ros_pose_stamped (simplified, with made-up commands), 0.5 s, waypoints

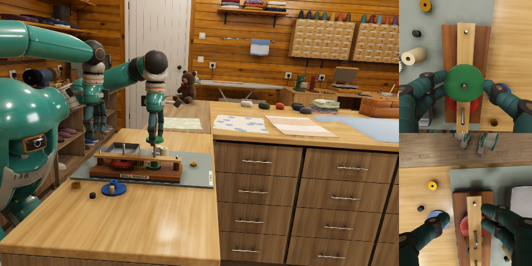R 398 23 1031, 0 0 -100, -35 94 0, 43, tips 0 -31 146, 12 29 147, -12 30 147. L 564 104 1016, 1 0 -100, 33 -94 0, 46, tips 0 32 145, 12 -31 147, -12 -31 146. Base. Camera 998 -664 1298, -33 90 -28, 93 36 6
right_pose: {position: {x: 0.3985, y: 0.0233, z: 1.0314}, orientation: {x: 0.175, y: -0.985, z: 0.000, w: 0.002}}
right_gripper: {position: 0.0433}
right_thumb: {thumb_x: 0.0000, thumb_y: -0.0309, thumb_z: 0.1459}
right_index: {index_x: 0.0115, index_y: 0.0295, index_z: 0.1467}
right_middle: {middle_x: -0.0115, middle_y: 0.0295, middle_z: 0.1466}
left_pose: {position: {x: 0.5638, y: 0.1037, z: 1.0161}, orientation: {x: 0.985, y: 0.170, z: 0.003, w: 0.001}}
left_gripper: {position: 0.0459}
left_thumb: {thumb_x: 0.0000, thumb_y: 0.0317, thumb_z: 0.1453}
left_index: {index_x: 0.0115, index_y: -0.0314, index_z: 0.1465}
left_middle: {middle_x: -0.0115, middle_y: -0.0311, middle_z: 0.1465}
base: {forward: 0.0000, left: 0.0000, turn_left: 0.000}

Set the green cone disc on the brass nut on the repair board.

right_pose: {position: {x: 0.4876, y: 0.0705, z: 1.0369}, orientation: {x: 0.175, y: -0.985, z: 0.000, w: 0.003}}
right_gripper: {position: 0.0432}
right_thumb: {thumb_x: 0.0000, thumb_y: -0.0308, thumb_z: 0.1458}
right_index: {index_x: 0.0115, index_y: 0.0298, index_z: 0.1466}
right_middle: {middle_x: -0.0115, middle_y: 0.0299, middle_z: 0.1465}
left_pose: {position: {x: 0.5930, y: 0.1446, z: 1.0307}, orientation: {x: 0.986, y: 0.169, z: 0.003, w: 0.001}}
left_gripper: {position: 0.0309}
left_thumb: {thumb_x: 0.0000, thumb_y: 0.0182, thumb_z: 0.1417}
left_index: {index_x: 0.0115, index_y: -0.0196, index_z: 0.1439}
left_middle: {middle_x: -0.0115, middle_y: -0.0206, middle_z: 0.1441}
base: {forward: 0.0001, left: -0.0002, turn_left: 0.000}
